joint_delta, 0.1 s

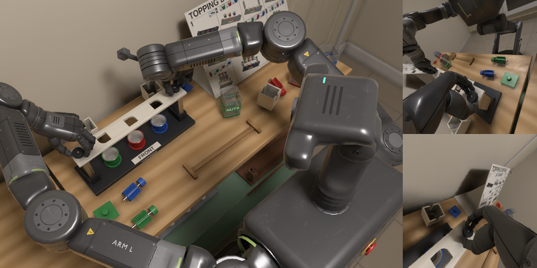R joints 116 3 -106 71 84 -106 126, 562 -46 150, 0 0 -100, 43 -90 0, 29, tips 15 24 124, 25 68 125, 6 69 125, -10 43 56, -22 42 51. L joints 105 34 -92 43 129 -110 -105, 551 284 149, 0 0 -100, 54 84 0, 28, tips 17 -26 124, 25 -69 126, 7 -69 125, -10 -43 56, -22 -42 51. Torso joints 229. Base. Camera -15 331 905, 43 -36 -83, -65 -76 -1

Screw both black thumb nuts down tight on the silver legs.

R500500500500500501499507t500497500i499505500m500503500r500497504l501497503 L500499500499500500500506t500503500i500496499m500498500r500500500l501501501 B500500500
